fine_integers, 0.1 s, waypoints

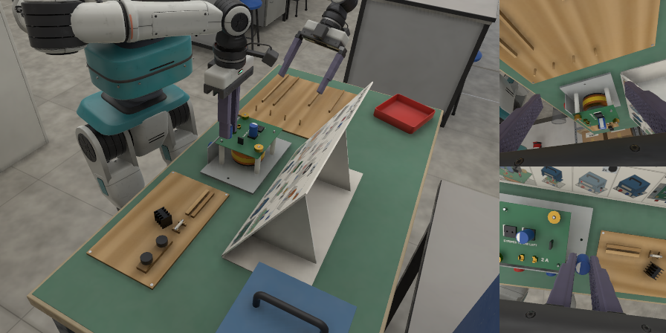R 447 -53 155, 0 -1 -100, 27 -96 1, 20. L 389 306 127, 2 -64 -77, 100 3 0, 128. Base. Camera 973 -582 686, -49 58 -65, 73 68 5
44709,-5273,15549,31030,4240,-62,2017,38876,30621,12725,17866,18407,-6490,12800,0,0,0

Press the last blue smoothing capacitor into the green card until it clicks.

43170,3451,15477,31093,4257,-31,17,38827,30614,12785,17894,18379,-6462,12800,-11,4,0
